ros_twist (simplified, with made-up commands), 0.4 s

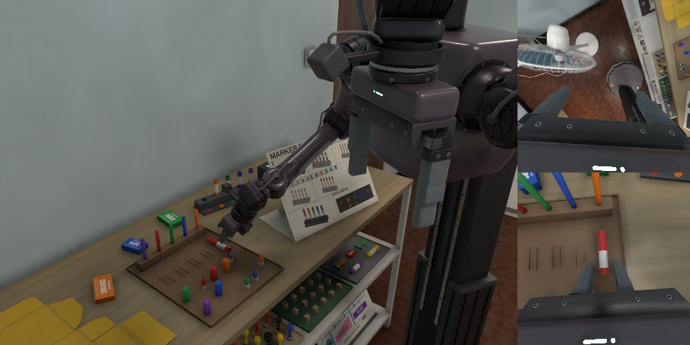R 379 -415 862, 26 -46 -85, -87 -50 0, 31. L 396 345 1416, 0 0 -100, 0 -100 0, 110. Base. Camera 670 701 1647, -30 -84 -44, -94 34 -1

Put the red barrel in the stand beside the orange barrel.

right_twist: {linear: {x: 0.004, y: -0.002, z: -0.004}, angular: {x: 0.00, y: 0.00, z: 0.00}}
right_gripper: {position: 0.031}
left_twist: {linear: {x: 0.001, y: 0.000, z: 0.000}, angular: {x: 0.00, y: 0.00, z: 0.00}}
left_gripper: {position: 0.110}
cmd_vel: {linear: {x: 0.000, y: 0.000}, angular: {z: 0.000}}
